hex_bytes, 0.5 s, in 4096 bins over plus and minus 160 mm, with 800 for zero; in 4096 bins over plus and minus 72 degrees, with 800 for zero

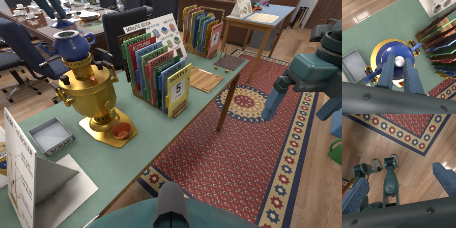R 262 230 233, 0 100 0, 100 0 1, 110. L -299 95 471, -5 87 49, 99 0 11, 16. Base. Head 0 45. Camera 521, 0 70 71, 100 0 0

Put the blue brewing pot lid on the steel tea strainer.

8008008008008008000007C27FD871800800800FFF800800800800800
